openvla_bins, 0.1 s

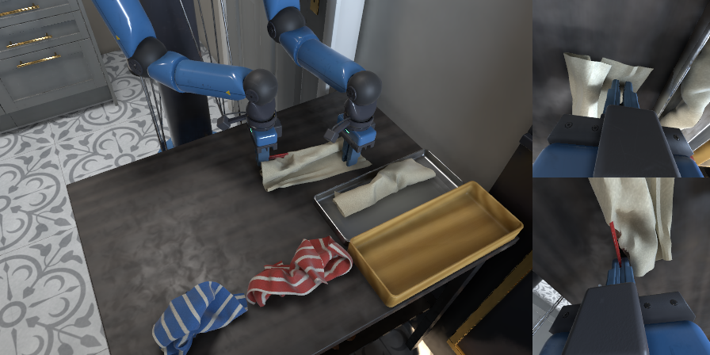R -10 -47 1040, 1 65 76, 29 72 -63, 3. L 217 -49 1066, 1 66 75, 46 67 -59, 9. Base. Camera 790, -1 -65 -76

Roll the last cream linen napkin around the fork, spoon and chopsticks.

130 128 128 128 128 128 12 128 128 128 128 128 128 26 128 128 128
